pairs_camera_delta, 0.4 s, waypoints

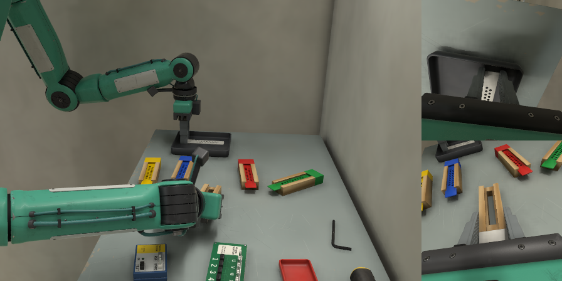R -14 130 937, 22 11 97, 97 10 -23, 39. L -76 -8 1292, -2 93 38, 9 -37 92, 24. Camera 1304, 2 -93 -37

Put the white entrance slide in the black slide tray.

R: position x=+0 y=+1 z=+0 rotation rx=-0.1 ry=+0.0 rz=+0.0 grip=-10 | L: position x=+0 y=+0 z=+0 grip=+15
